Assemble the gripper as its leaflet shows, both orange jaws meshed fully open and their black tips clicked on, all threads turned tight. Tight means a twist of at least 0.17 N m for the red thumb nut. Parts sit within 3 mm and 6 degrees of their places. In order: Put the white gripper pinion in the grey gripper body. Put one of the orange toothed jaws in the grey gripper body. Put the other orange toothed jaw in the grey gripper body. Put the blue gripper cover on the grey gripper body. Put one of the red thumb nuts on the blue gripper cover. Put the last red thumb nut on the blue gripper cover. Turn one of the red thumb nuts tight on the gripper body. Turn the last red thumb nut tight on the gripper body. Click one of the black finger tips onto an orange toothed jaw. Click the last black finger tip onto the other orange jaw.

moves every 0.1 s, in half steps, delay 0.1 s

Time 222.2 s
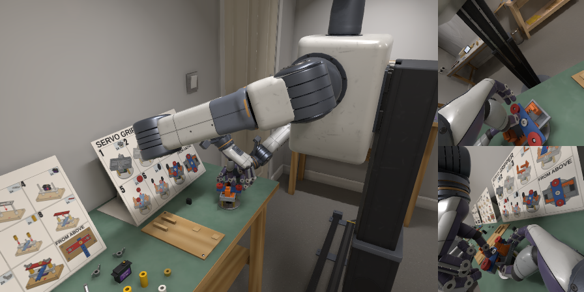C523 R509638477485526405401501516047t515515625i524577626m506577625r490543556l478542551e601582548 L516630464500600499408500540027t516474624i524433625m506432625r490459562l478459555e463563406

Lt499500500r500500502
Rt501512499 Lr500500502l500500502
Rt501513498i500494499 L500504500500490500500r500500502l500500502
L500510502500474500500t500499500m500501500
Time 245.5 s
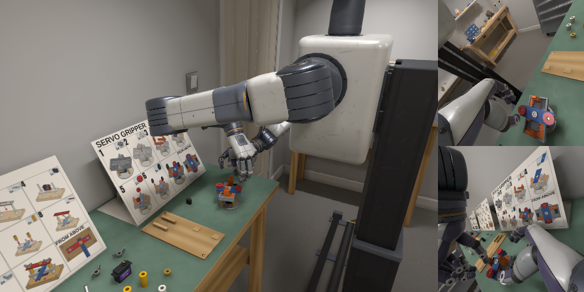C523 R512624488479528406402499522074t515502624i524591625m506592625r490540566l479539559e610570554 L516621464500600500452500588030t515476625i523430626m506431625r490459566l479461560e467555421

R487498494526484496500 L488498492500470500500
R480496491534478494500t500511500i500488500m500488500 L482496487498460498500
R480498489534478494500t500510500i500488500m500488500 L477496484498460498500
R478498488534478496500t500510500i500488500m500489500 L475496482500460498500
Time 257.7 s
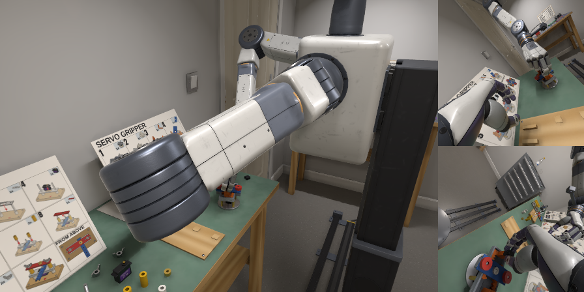C523 R505627456474597504478498402005t513537624i524556625m506557624r490543556l478542551e531520532 L464610427509591539479540411030t515476625i523431626m507431625r490459566l479461560e482544320

R500496502
R500492502
R500490500
R500488500
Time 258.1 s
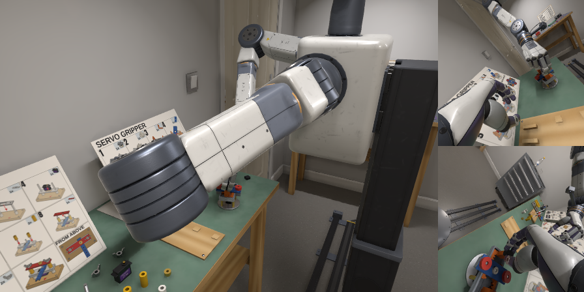C523 R505627457475597504478498402005t514537624i524556625m506558624r490543556l478542551e532518532 L463611427509591539479540411030t515476625i523431626m506431625r490459566l479461560e482544320

R500490500
R500494500
hold
hold
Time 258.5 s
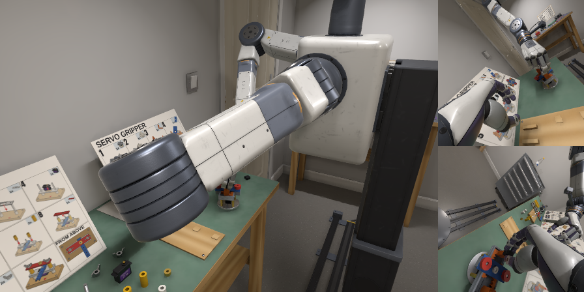C523 R505625457475597504478498402005t514537624i524556625m506558624r490543556l478542551e532517532 L463610427509591539479540411030t515476625i523431626m507431625r490459566l479461560e482544320

R499502496
R499506494
R499508492
R499508492t502520492i497490496m500491496
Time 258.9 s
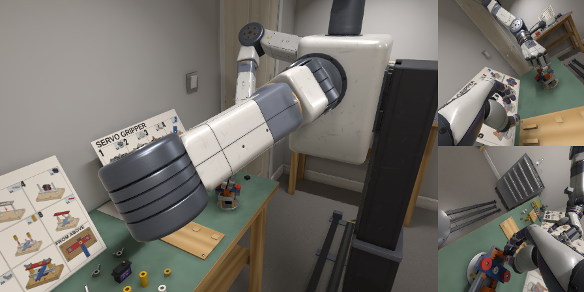C523 R505626456475597504478498402005t514537624i524556625m506558624r490543556l478542551e531518532 L463610427509592539479540411030t515476625i523431626m507431625r490459566l479461560e482544320

Rt501507498i499497499m500497499
Rt500499500i500501500m500501500
Rt500497500i501503500m499503500
Rt500495500i500505500m500505500
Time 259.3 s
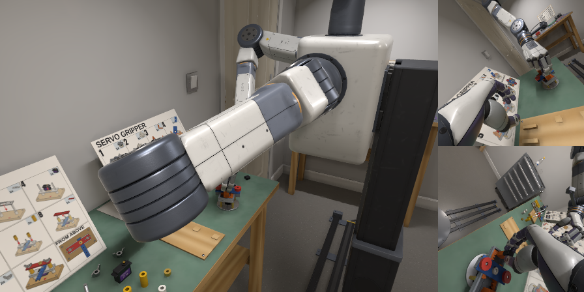C523 R505627455475597504478498402007t514535624i524557625m507559625r490543556l478542551e531519531 L463610427509591539479540411030t515476625i523431626m507431625r490459566l479461560e482544320

Rt501493500i500508500m500508500r500498503l500498504
R500502500m500504500r500498506l500499503
Rt501497500i500503500r500498506l501498506
R500498500r500500502
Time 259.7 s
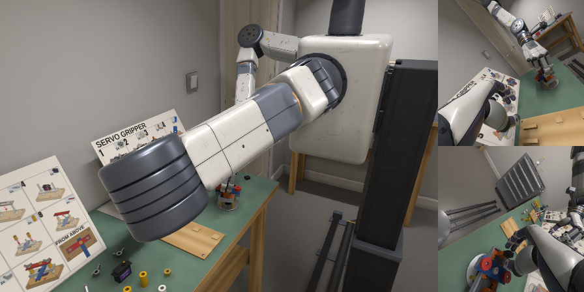C523 R505627455475597504478498402021t514529624i524565625m506566625r490541559l478540554e531519531 L463610427509591539479540411030t515476625i523431626m507431625r490459566l479461560e482544320

R500486500i499500500r500500502l500500503
R500470500r500500502l500500502
R500462500m500500501l500500502
R500462500r500500502
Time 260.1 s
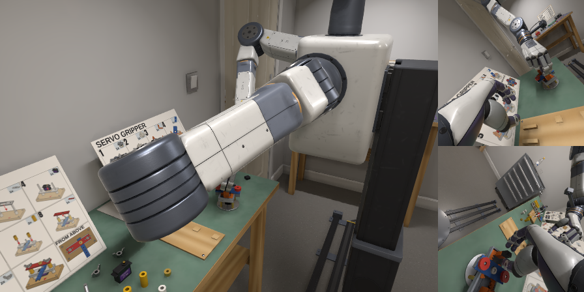C523 R505624455475597504478498402022t515528624i524565625m506565625r490541563l478540558e531516531 L463610427509591539479540411030t515476625i523431626m507431625r490459566l479461560e482544320

R502474500r500500502
hold
hold
hold
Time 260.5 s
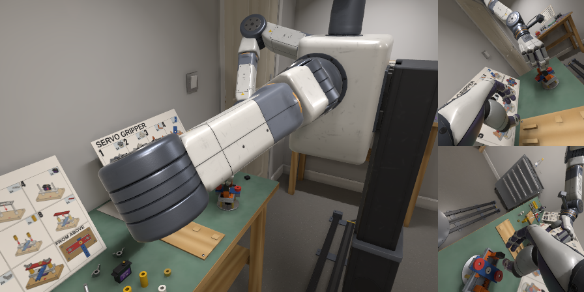C523 R505619455475597504478498402022t515528624i523565625m506565626r490541565l478539559e532511530 L463610427509591539479540411030t515476625i523431626m507431625r490459566l479461560e482544320

hold
Rt500496501i500506501m500497497
Rt500484503i498519503m499485485
Rt500470501i495530501m499479468
Rt500467498i495531497m500483457
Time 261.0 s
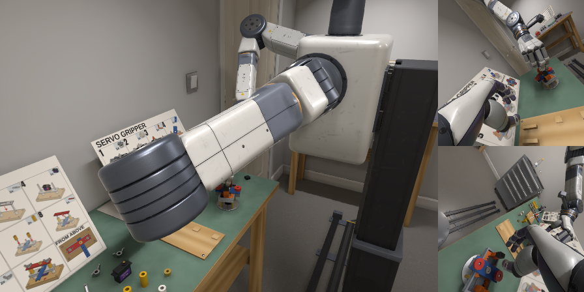C523 R505619455475597504478498402029t515522626i523573627m506559620r490541566l478539559e532511530 L463610427509591539479540411030t515476625i523431626m507431625r490459566l479461560e482544320

Rt500475496i494521495m501493470
Rm501500483
Rm501501493
Ri499501500m500501496
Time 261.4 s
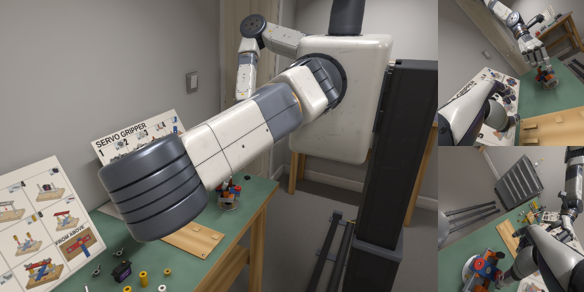C523 R505619455475597504478498402070t515489623i516605624m506543578r490541566l478539559e532511530 L463610427509591539479540411030t515476625i523431626m507431625r490459566l479461560e482544320

hold
hold
R507500517501490504500t501505502i500490502
R516498538501482508500t501512502i500488502
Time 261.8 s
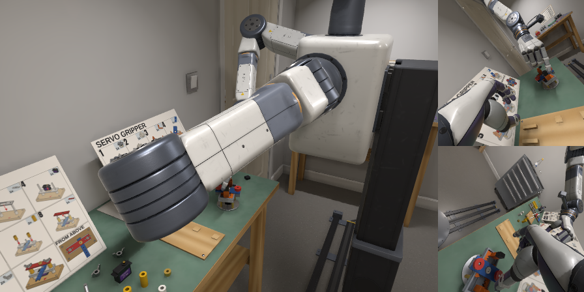C523 R505619455475597504478498402072t515488623i515606624m506544574r490541566l478539559e532511530 L463610427509591539479540411030t515476625i523431626m507431625r490459566l479461560e482544320

R524496561502476510500t500511501i500487501
R532498572502476512500t500511500i500488500
R534500582502474514500t500507500i500489500
R536502581500474514500i500489500
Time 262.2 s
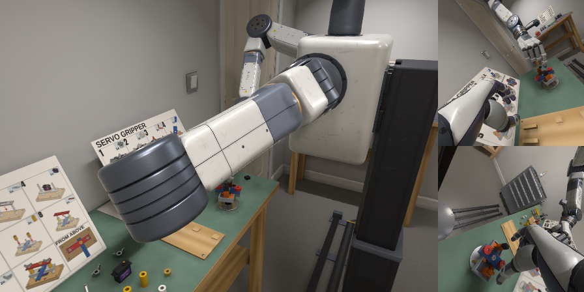C523 R509618465468595501492499400052t515500626i515590626m506544574r490541566l478539559e541511540 L463610427509591539479540411030t515476625i523431626m507431625r490459566l479461560e482544320

R534504582500474514500t500504499i500489500
R536508583501476516500t500509500i500489500e617542572
R537512585499476518500t500510500i500495500e635556571
R537516589499476520500t500509500i500494500e650572562
